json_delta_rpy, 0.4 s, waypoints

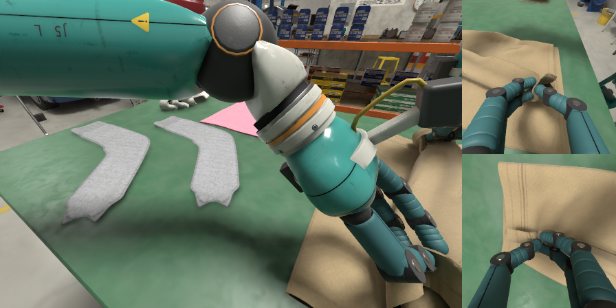R 514 -416 885, -1 -14 -99, -94 34 -4, 0, tips 0 -3 143, 12 10 145, -12 6 146. L 276 -165 888, -37 -69 -62, -88 48 -1, 0, tips 0 2 142, 12 -12 146, -12 -15 146. Base. Head 0 34. Camera 196 0 1049, 83 0 -56, 0 -100 0

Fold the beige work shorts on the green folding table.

{"right": {"position": {"x": 4.4, "y": 6.6, "z": -3.4}, "rotation": {"roll": -10.0, "pitch": 4.0, "yaw": -0.2}, "thumb": {"thumb_x": 0.0, "thumb_y": 15.8, "thumb_z": -9.2}, "index": {"index_x": 0.0, "index_y": -13.5, "index_z": -6.2}, "middle": {"middle_x": 0.0, "middle_y": -17.1, "middle_z": -8.4}}, "left": {"position": {"x": 1.9, "y": 5.1, "z": -4.0}, "rotation": {"roll": -2.1, "pitch": 1.7, "yaw": -0.1}, "thumb": {"thumb_x": 0.0, "thumb_y": -14.7, "thumb_z": -8.7}, "index": {"index_x": 0.0, "index_y": 18.0, "index_z": -8.0}, "middle": {"middle_x": 0.0, "middle_y": 14.6, "middle_z": -6.2}}, "base": {"forward": -1.0, "left": -0.4, "turn_left": 0.0}, "head": {"pan": 0.1, "tilt": 0.0}}
